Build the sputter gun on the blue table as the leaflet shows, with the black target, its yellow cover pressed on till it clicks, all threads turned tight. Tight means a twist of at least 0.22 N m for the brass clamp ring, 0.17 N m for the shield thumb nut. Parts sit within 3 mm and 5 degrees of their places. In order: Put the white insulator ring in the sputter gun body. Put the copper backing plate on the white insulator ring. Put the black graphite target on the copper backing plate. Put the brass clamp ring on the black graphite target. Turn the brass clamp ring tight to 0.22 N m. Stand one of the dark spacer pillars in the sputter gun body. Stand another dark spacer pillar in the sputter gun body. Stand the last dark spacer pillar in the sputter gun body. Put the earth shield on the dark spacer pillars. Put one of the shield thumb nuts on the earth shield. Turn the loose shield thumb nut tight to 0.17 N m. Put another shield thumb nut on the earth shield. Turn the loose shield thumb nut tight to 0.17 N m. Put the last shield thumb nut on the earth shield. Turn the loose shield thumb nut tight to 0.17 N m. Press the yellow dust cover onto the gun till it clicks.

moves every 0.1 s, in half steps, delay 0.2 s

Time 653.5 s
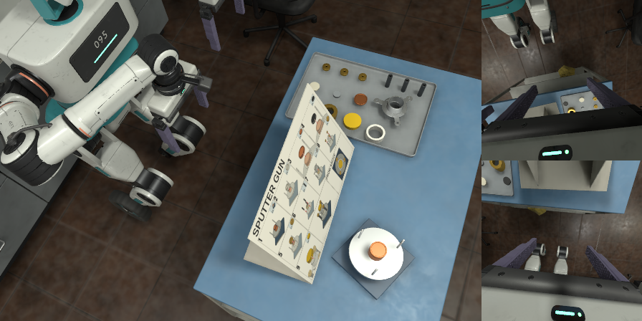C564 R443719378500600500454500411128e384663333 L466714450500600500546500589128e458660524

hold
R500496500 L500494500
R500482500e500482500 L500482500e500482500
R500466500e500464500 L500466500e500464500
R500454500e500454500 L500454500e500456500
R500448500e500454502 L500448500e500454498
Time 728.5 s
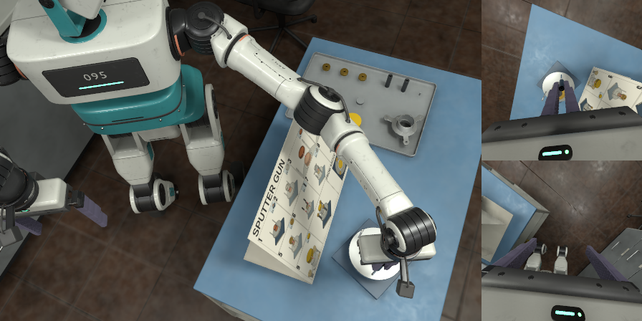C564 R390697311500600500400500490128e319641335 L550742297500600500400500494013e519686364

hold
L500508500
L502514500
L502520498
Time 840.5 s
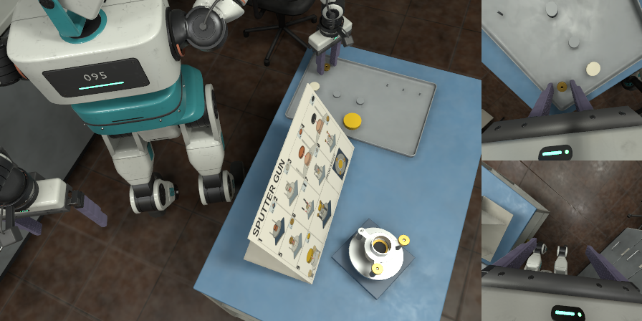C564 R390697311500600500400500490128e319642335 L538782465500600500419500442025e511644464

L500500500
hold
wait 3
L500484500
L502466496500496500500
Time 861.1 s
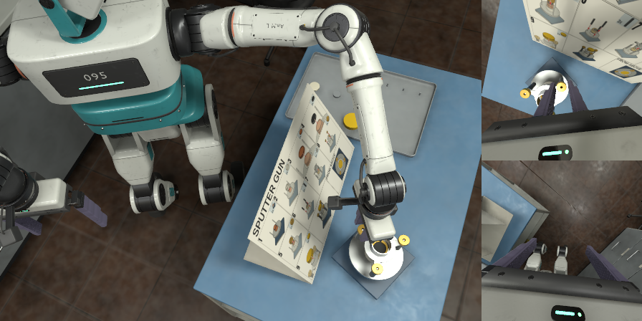C564 R390697311500600500400500490128e319642335 L545754320500600500473500596031e529652386

L500498500500384500500
L500500500500384500500
L500500500500384500500e488486487
L500500498500384500500
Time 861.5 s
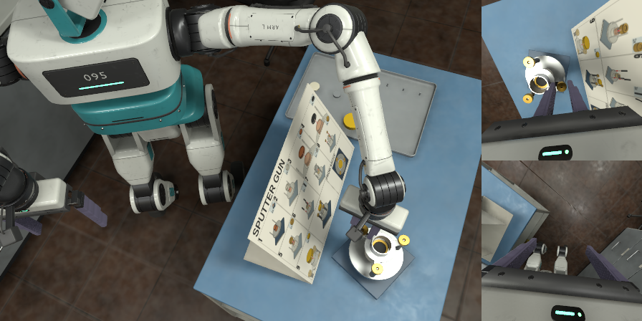C564 R390697311500600500400500490128e319642335 L545753320500600500408500540031e527648383

L500500500500384500500e491490489
L500500500500384500500
L500500500500384500500
L500500500500384500500
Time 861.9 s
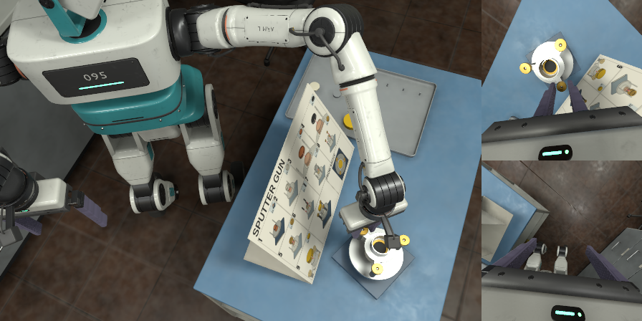C564 R390697311500600500400500490128e319641335 L545753320500600500416500446031e523645379

L500500500500384500500
L500500500500384500500e484488484
L500500500500384500500e493494493
L500500502500384500500e500500498
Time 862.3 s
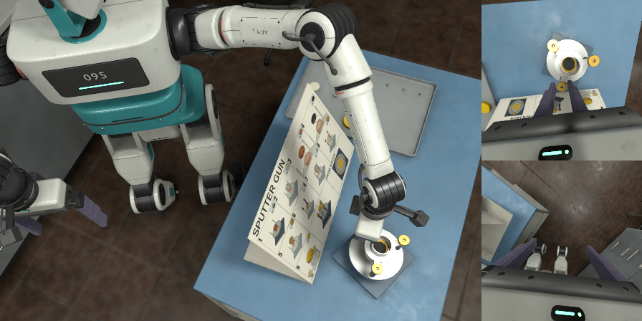C564 R390697311500600500400500490128e319641335 L545753320500600500488500401031e519642375

L500500502502384500500e500502500
L500500500500384500500e502502500
L500500500500384500500e500500498
L500500500500392500482e498500496
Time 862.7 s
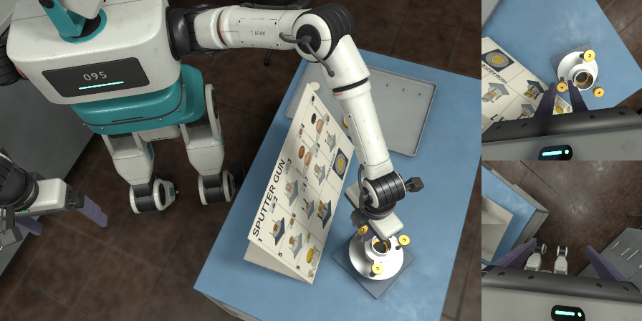C564 R390698311500600500400500490128e319641335 L545753320500600500568500427031e519641375

L500500500500432500500
L500500500500476500500
hold
hold
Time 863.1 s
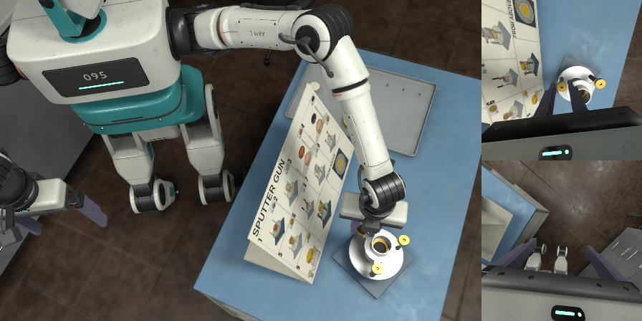C564 R390698311500600500400500490128e319641335 L545754320500600500598500481031e518641374

L500500500500500500500
hold
hold
L500500500500548500500
L498500500500598500500
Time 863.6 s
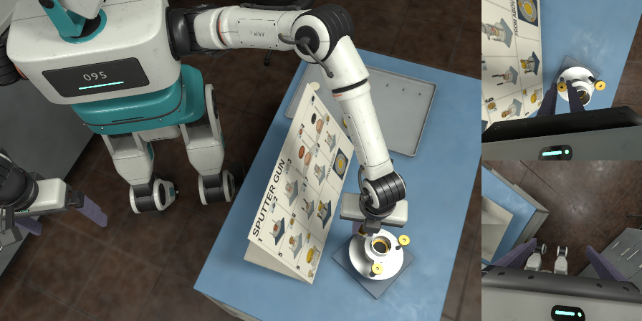C564 R390697311500600500400500490128e319641335 L545753320500600500598500481024e518641374

L498500500500614500500
L498500500500616500500
L498500500500616500500
L498500500500616502500
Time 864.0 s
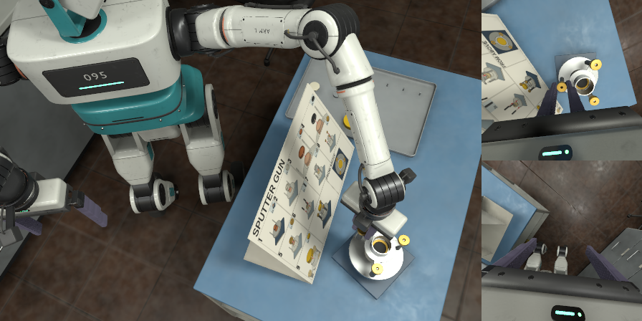C564 R390697311500600500400500490128e319641335 L545753320501600500565500424024e522643377

L498500500500616502500
L498500500500616500500
L498500500500616500500
L498500500500616502500
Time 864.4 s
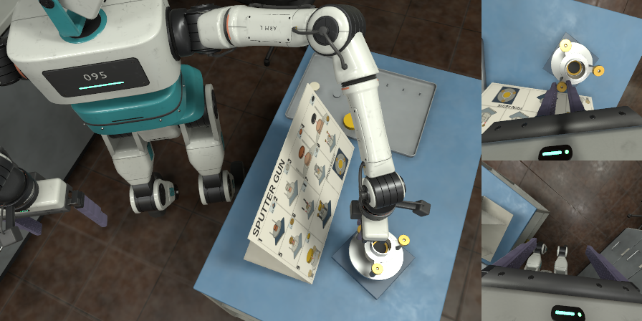C564 R390697311500600500400500490128e319641335 L545754320501600500472500404024e526648382

L498500500500616502500
L498500500500616500500
L498500502500616500500e514522516
L498500502500618500500
